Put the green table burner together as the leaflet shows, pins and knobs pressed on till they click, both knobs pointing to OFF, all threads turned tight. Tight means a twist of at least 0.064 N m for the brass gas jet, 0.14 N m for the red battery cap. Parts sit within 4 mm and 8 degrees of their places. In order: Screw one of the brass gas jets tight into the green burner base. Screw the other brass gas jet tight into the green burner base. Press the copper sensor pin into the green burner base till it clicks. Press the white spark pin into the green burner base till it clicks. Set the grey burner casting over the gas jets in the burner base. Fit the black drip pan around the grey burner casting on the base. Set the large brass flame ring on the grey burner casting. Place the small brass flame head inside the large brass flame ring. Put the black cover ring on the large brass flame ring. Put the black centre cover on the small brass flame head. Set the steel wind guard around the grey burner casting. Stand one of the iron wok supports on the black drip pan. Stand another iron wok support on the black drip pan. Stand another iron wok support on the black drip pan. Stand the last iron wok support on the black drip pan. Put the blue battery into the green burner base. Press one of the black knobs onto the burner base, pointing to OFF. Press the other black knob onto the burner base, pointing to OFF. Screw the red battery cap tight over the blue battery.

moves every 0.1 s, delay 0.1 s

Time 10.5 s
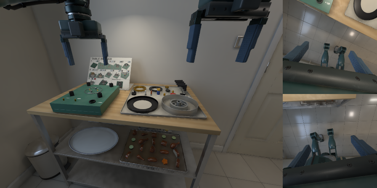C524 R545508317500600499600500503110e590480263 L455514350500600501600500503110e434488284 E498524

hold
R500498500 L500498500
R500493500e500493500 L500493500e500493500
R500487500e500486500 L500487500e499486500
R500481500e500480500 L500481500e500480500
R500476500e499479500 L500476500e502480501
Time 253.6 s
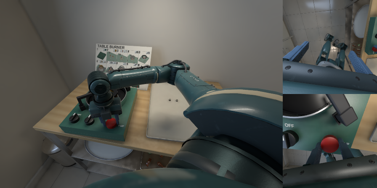C540 R469602322500600500597499523045e538553349 L408533243499600501549500587110e394499172 E459540

R500502500499556501500
R500502500499556501500
R500502500500552501510
R500502500500533500508
R500500500500513500500
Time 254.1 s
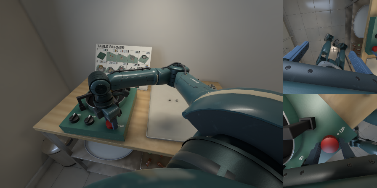C540 R469603322500600500568500426054e538555349 L408533243499600501549500587110e394499172 E459540

hold
hold
R500500500500500501500
hold
hold
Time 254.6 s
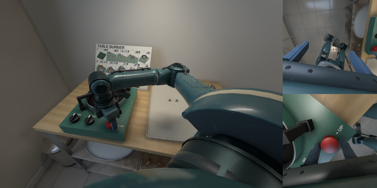C540 R469602322500600500564500423053e538556349 L408533243499600501549500587110e394499172 E459540

R500500500500478500500e500495501
R500500500500456500500
R500500500501447499500
R500500500501447499500
R500500500500446500500
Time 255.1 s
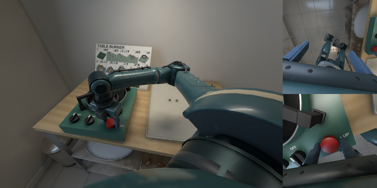C540 R469602322500600500596500473053e538554349 L408532243499600501549500587110e394499172 E459540

R500500500500446500500e501494501
R500500500500446500500
R500500500501446500500
R501501500501446500500
R500500500500446499500
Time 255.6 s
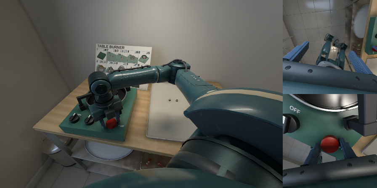C540 R469602322500600500576500565053e538552349 L408533243499600501549500587110e394499172 E459540

R500500500500446499500e499494501
R500500500500446500500
R500500500500446500500
R500500500501447500500
R500500500501447500500
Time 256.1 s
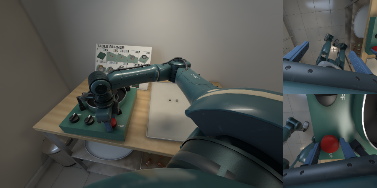C540 R469602322500600500487500599053e538550350 L408532243499600501549500587110e394499172 E459540

R500500500500446500500e499495500
R500500500500446499500
R500500501501446500500
R500500500501446500500
R500500500500450500460
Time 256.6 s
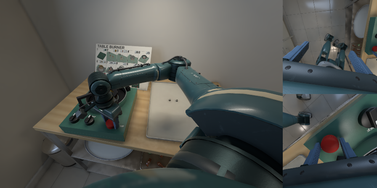C540 R469603322500600500410500545053e538549350 L408533243499600501549500587110e394499172 E459540

R500500500500468500460
R500500500500488500460
R501500500500498500490
R501500500500504500490
R501500500500522500490e500499500
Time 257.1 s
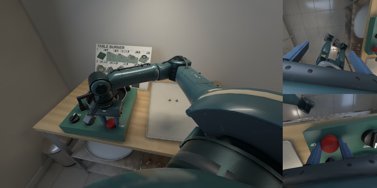C540 R469603322500600500400500508045e538549350 L408533243499600501549500587110e394499172 E459540

R501500500500542500500
R501500500500552500500
R501500500500554500500
R501500500499554500500e500499500
R500500500499555500500
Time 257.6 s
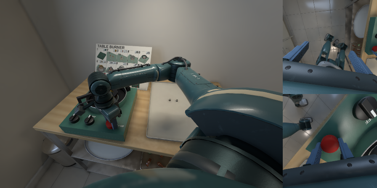C540 R469603322500600500435500576045e538550350 L408533243499600501549500587110e394499172 E459540

R500500500500555500500
R500500500500554500500
R501500500499554501500
R501499500499554501500
R500499500499554500500
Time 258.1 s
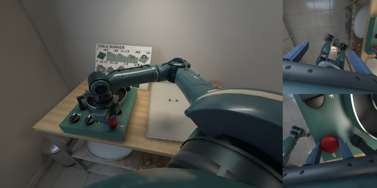C540 R469602322500600500529500596045e538551350 L408533243499600501549500587110e394499172 E459540

R500499500499554500500e500501500
R500499500499554501500
R500499500499554501500
R501499500499554501500
R500499500500554501500
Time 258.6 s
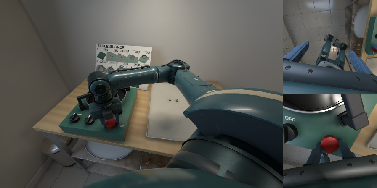C540 R469602322501600500592499538045e538552349 L408532243499600501549500587110e394499172 E459540

R500499500500554501500e502501500
R501499500500554501500
R501499500500554501500
R501499500500550501510
R501499500500532501508
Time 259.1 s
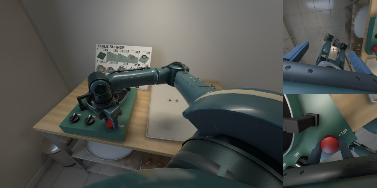C540 R469603322501600499577499437045e538554349 L408533243499600501549500587110e394499172 E459540

hold
hold
hold
hold
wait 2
R500500500500478500500
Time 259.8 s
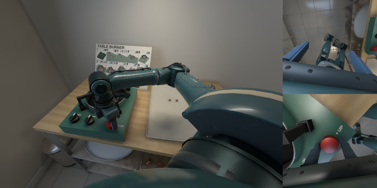C540 R469602322500600499564500423053e538555349 L408533243499600501549500587110e394499172 E459540

R500500500501457500500e500495501
R500500500501447500500
R500500500500446500500
R500500500500446500500
R500500501500447500500e500494501
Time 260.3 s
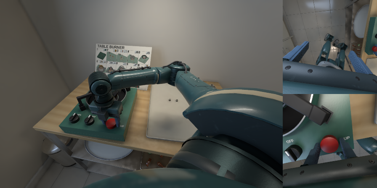C540 R469603322500600500598500483053e538554349 L408533243499600501549500587110e394499172 E459540

R500500500500446500500
R500499500501446500500
R500500500501446500500
R500500500501446499500
R500500500500446499500e500495501
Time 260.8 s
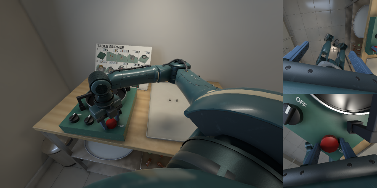C540 R469602322500600500562500579053e538552349 L408532243499600501549500587110e394499172 E459540

R500500500500446500500
R500500500500447500500
R500500500501447500500
R500500500501446500500e498495500
R500500500501446500500
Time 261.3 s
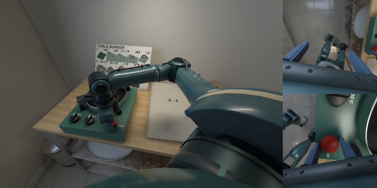C540 R469602322500600500469500595053e538550350 L408533243499600501549500587110e394499172 E459540

R500500500500446499500
R500500500500446499500
R500500500500446500500
R500500500500450500500e502495501
R500500500501468500500
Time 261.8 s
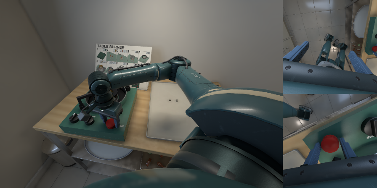C540 R469602322500600500404500526053e538549350 L408533243499600501549500587110e394499172 E459540

hold
R500500500500498500500
R500500500500500500460
R500500500500500500460
R500500500500500500460
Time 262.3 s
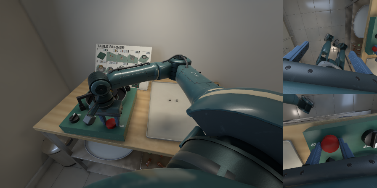C540 R469602322500600501400500507045e538548350 L408533243499600501549500587110e394499172 E459540

R501500500500500500490
R501500500500504500490
R501500500500522500490
R501500500499542500500
R501500500499552500500
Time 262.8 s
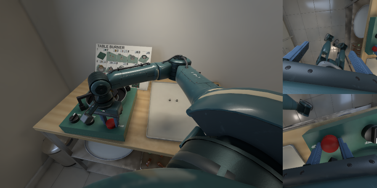C540 R469602322500600501404500528044e538548350 L408533243499600501549500587110e394499172 E459540

R501500500500555500500
R501500500500555500500e500501500
R501500500499555500500
R501500500499555500500
R501500500500555500500
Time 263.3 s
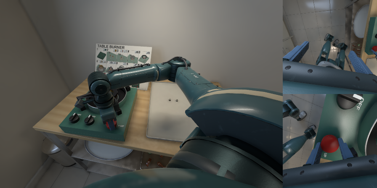C540 R469602322500600500470500595044e538549350 L408533243499600501549500587110e394499172 E459540

R501500500499554500500
R501500500499554500500e501501500
R501500500499555500500
R501500500499555501500
R501499500499555501500
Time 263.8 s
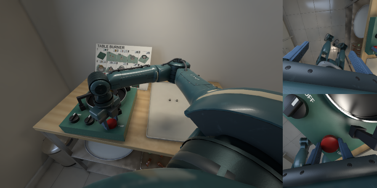C540 R469602322501600500563499578044e538551350 L408533243499600501549500587110e394499172 E459540

R501499500499555501500
R501499500499555501500e503501500
R501499500499555501500
R501499500499555501500
R501499500500555501500
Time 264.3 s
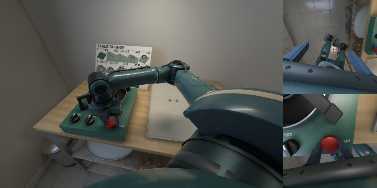C540 R469603322501600500600499491044e538553349 L408533243499600501549500587110e394499172 E459540

R501499500500555501500
R501499500500552501490
R501499500500535500490e500500500
R501499500500516500490
hold
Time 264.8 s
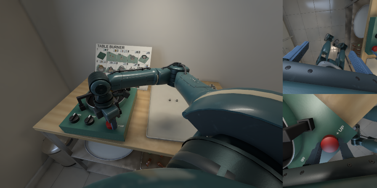C540 R469602321500600500567500425045e538555349 L408533243499600501549500587110e394499172 E459540

hold
hold
hold
R501500500500503500510
hold
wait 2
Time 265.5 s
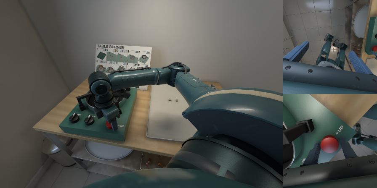C540 R469602322500600500565500424054e538555349 L408532243499600501549500587110e394499172 E459540

R500493500
R500482500
R500470500
R500461500
R504456499e499472503
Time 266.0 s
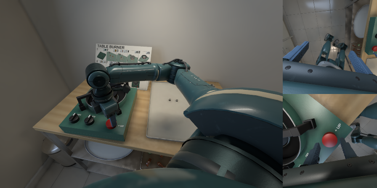C540 R469593322500600500564500423054e537552349 L408533243499600501549500587110e394499172 E459540

R511454497e508459503 Le500500500
R524461496e523455501
R539472493e537467498
R550483491e547483495
R555490490
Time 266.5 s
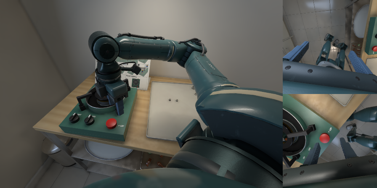C540 R478575320500600500564500423054e546534350 L408533243499600501549500587110e394499172 E459540

R549494491
R537497493
R522499496
R509500499
R502500500
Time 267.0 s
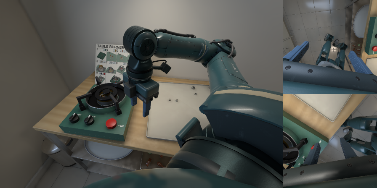C540 R500571316499600500564500423054e567533346 L408532243499600501549500587110e394499172 E459540

hold
hold
hold
hold
hold
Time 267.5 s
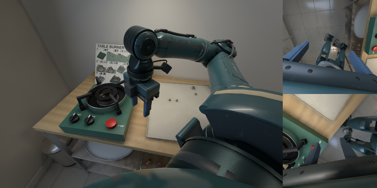C540 R501571316500600500564500423054e568533345 L408532243499600501549500587110e394499172 E459540

hold
hold
hold
hold
hold
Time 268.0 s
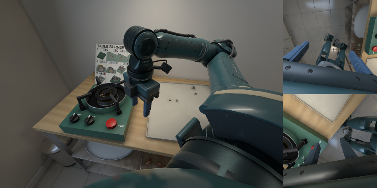C540 R501571316500600500564500423054e568533345 L408533243499600501549500587110e394499172 E459540

done
